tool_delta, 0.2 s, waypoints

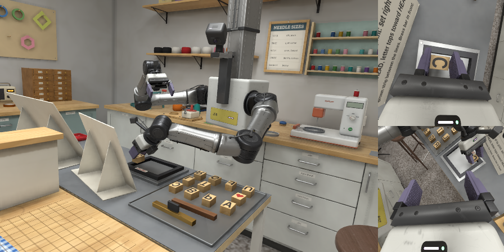R -120 103 1221, 38 63 -67, -90 8 -43, 94. L -188 334 1023, -56 72 41, 59 -1 81, 41. Base. Camera 409, 1 20 98, 100 -6 0

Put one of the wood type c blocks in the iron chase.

R500500500 L494499511501500501489 B500500500
